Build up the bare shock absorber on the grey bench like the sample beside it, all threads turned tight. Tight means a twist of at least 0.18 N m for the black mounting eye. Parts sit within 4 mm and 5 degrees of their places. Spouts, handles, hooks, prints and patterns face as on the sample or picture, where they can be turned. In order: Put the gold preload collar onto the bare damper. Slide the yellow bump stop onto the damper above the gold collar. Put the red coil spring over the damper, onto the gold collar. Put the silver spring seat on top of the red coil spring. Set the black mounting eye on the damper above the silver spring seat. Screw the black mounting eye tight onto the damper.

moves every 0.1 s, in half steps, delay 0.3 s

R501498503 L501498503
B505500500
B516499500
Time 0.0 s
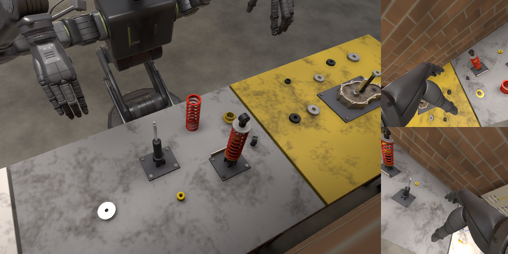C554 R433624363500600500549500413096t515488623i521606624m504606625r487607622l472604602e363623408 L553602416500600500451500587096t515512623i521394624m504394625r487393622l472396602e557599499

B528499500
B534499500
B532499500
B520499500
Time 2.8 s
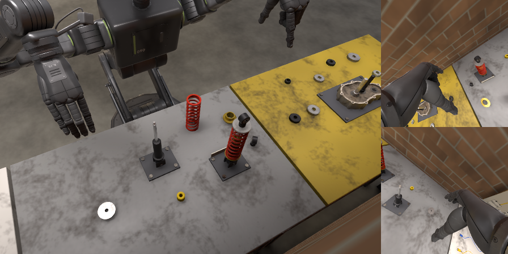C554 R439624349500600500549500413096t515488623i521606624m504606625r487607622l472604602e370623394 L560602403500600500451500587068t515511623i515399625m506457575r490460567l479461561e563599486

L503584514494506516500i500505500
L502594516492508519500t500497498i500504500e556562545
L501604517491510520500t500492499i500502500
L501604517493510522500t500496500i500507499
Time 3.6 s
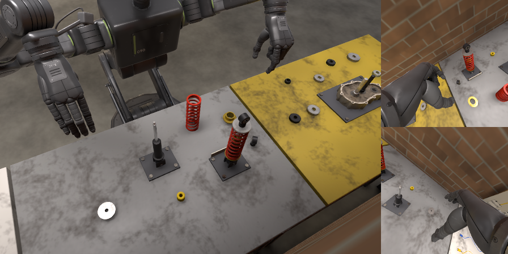C554 R440624350500600500549500413096t515488623i521606624m504606625r487607622l472604602e370623394 L559634406480598493459498591036t515490624i515423625m506456574r490459566l479461560e581619499

L497606515490510522500
L497606512493510522500
L494604513493510522500
L491602511491508520500e505550532
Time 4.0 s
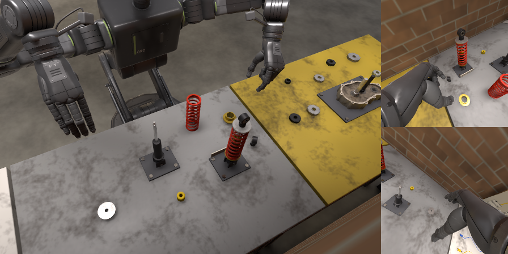C554 R440624350500600500549500413096t515488623i521606624m504606625r487607622l472604602e370623394 L558656409464593488466498594035t515487624i515419625m506456574r490460566l478462560e588634509

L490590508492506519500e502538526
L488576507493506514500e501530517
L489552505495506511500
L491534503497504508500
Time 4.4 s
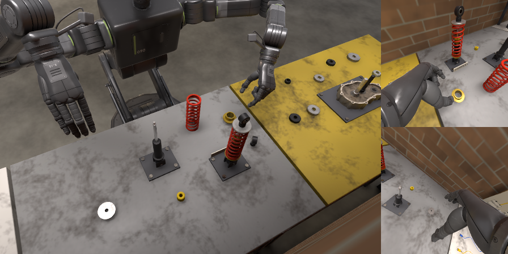C554 R440624350500600500549500413096t515488623i521606624m504606625r487607622l472604602e370623394 L556678411450585486472499596035t515488624i515419625m506456574r490460566l478462560e590646517

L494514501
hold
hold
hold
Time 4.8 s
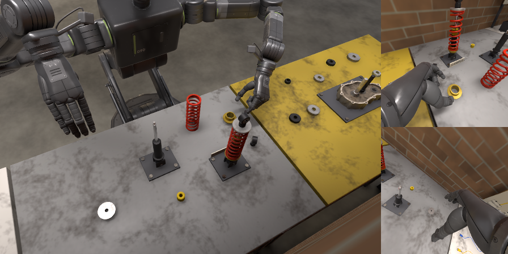C554 R440624350500600500549500413096t515488623i521606624m504606625r487607622l472604602e370623394 L554688411443581485475500597035t515488624i515419625m506456574r490460566l478462560e590651520

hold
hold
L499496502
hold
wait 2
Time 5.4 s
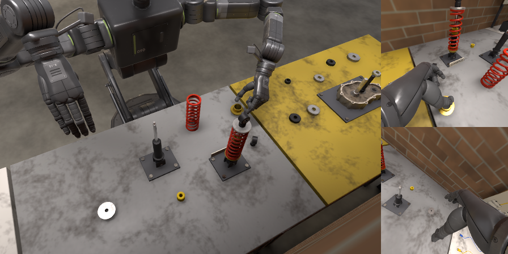C554 R440624350500600500549500413096t515488623i521606624m504606625r487607622l472604602e370623394 L554688411443581485475500597035t515488624i515419625m506456574r490460566l478462560e590652520

L506496506
L514496512
L524498521
L530498527
L533498530
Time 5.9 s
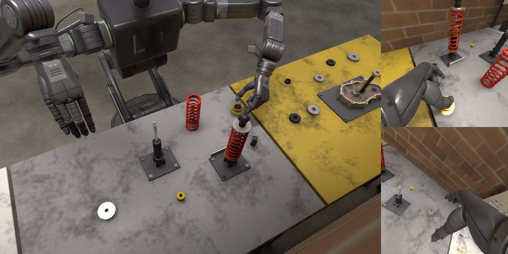C554 R440624350500600500549500413096t515488623i521606624m504606625r487607622l472604602e370623394 L555687412443581485475500597035t515488624i515419625m506456574r490460566l478462560e590651520

L532498528
L526500522
L516500516
L506500509
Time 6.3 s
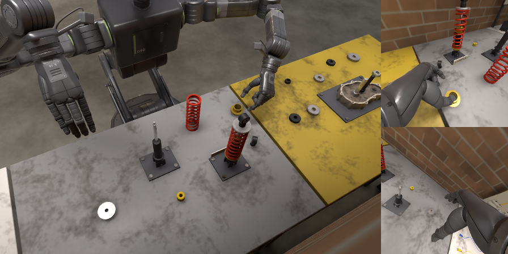C554 R440624350500600500549500413096t515488623i521606624m504606625r487607622l472604602e370623394 L561687417443581485475500597035t515488624i515419625m506456574r490460566l478462560e589652525

hold
hold
L495502504
L488508507
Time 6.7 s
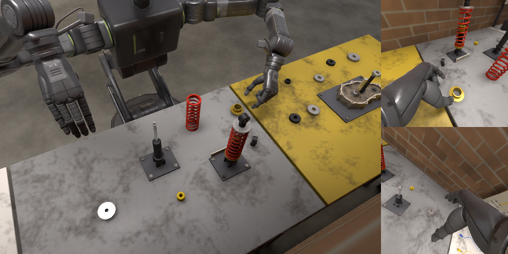C554 R440624350500600500549500413096t515488623i521606624m504606625r487607622l472604602e370623394 L564688420443581485475500597035t515488624i515419625m506456574r490460566l478462560e589653529

L481518507
L477526506
L473532504
L473532501t500496500i500503500
L477528499t500494500i500505500
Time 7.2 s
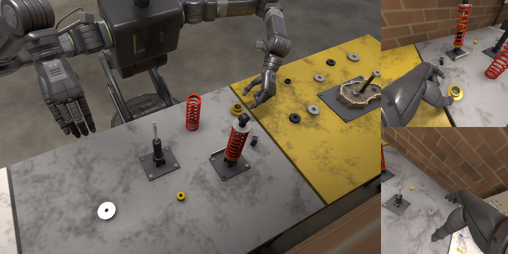C554 R440624350500600500549500413096t515488623i521606624m504606625r487607622l472604602e370623394 L562690420443581485475500597035t515488624i515419625m506456574r490460566l478462560e589653530

L482522498i500505500
L487512498t500496500i500505500
L491506499t500496500i500505500
L496502499i500505500
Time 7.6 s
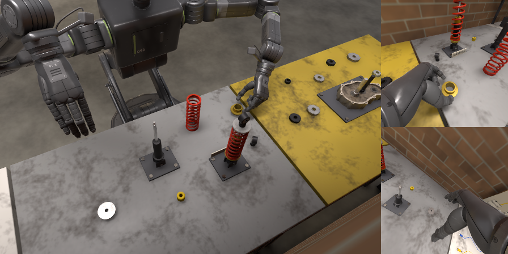C554 R440624350500600500549500413096t515488623i521606624m504606625r487607622l472604602e370623394 L557697420443581486475500597030t515485624i515422625m506456574r490460566l478462560e589655529

Lt500496500i500505500
Lt500496500i500505500
Lt500496500i500505500
Lt500498499i500503499
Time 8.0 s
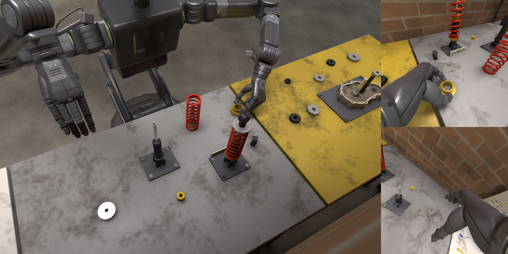C554 R440624350500600500549500413096t515488623i521606624m504606625r487607622l472604602e370623394 L555699420443581486475500597023t516480624i515428625m506456574r490460566l478462560e589655528

Lt500492498i501509498m500500498r500500498l501499498
Lt501485497i502515496m500500497r500500497
Lt501483496i502516496m500500497r500500497l501499497
Lt501482496i502516496m500500497r500500497
L497492501i502517495m500500497r500500497l500500498
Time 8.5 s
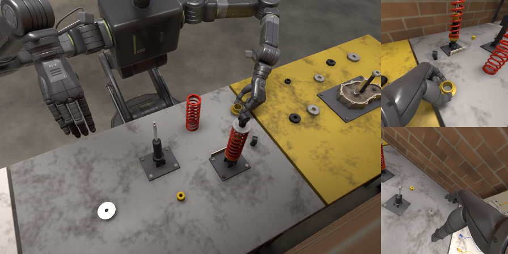C554 R440624350500600500549500413096t515488623i521606624m504606625r487607622l472604602e370623394 L555699420443581486475500597019t515477624i515431625m506456574r490460566l479461559e589655528

L495482497m500500497r500500497l500500498
L487464487t502483496m500500497r500500497l500500498e503486485
L480448477t502486497i501514497m500500497r500500497l500499498e505480472
L469432467t502487497i501512497m500500497l500499498
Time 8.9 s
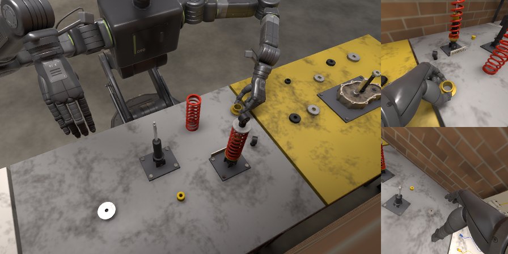C554 R440624350500600500549500413096t515488623i521606624m504606625r487607622l472604602e370623394 L555699420443581486475500597017t515476624i516432625m506456570r490460562l479460556e589655528

L460422456t502486496i502514496m500500497r500499498l500499498
L454416447t502484496i503516495l500499498
L449418444t502483496i503517495m500499498r499499499
L447420443r499499499e495462422
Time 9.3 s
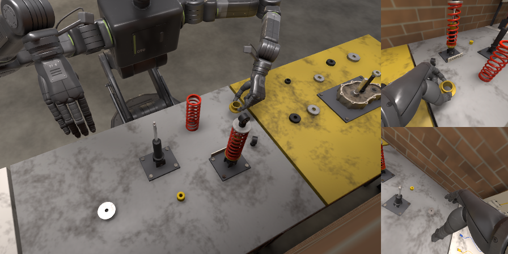C554 R440624350500600500549500413096t515488623i521606624m504606625r487607622l472604602e370623394 L551690415443581485475500597017t515476624i515432625m506456566r491460558l479459553e589652523

L444422440e489454420
L442426439
L439426440r500498499
L438430442
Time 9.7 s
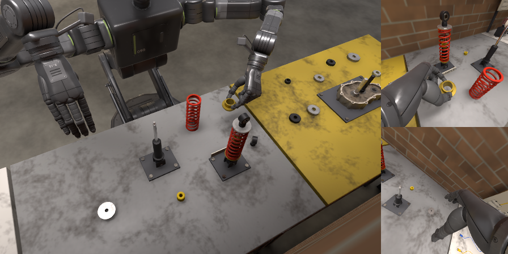C554 R440624350500600500549500413096t515488623i521606624m504606625r487607622l472604602e370623394 L541673403443581486475500597018t515476624i516432625m506455563r490459557l478458551e589646508

L436432440
L435434439e459454422
L432434440e454454426
L429438440e446456426
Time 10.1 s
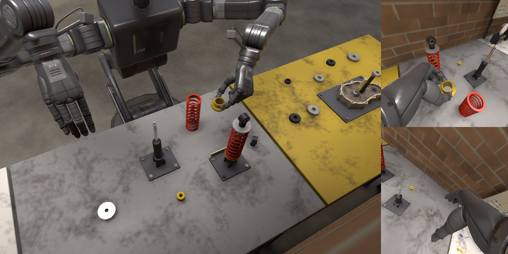C554 R439624349500600500549500413096t515488623i521606624m504606625r487607622l472604602e370623395 L529658391443581486475500597018t515476624i516432625m506455563r490457556l478458551e585637491

L425444443e441462427
L421448445e434464429
L418456447e433470435
L420468454e432474440
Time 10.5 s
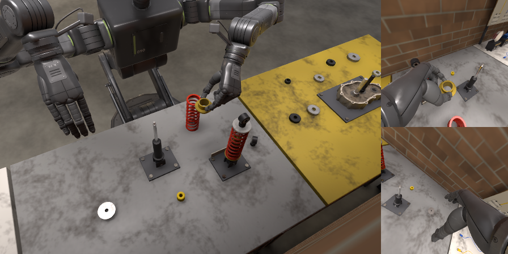C554 R439624349500600500549500413096t515488623i521606624m504606625r487607622l472604602e370623394 L515646378443581486475499597018t515476624i516432625m506455563r490457556l478458551e575627475

L427474461e437478450
L441482473
L458490484
L476494493
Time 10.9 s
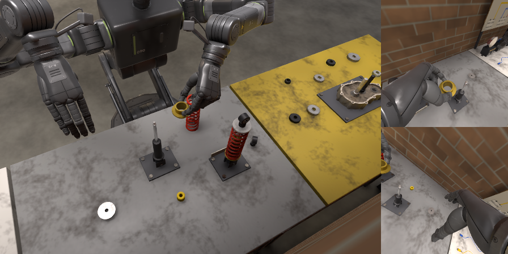C554 R439624349500600500549500413096t515488623i521606624m504606625r487607622l472604602e370623394 L498637366443581486475499597018t515476624i516432625m506455563r490457556l478458551e561620461

L491496499
hold
hold
hold
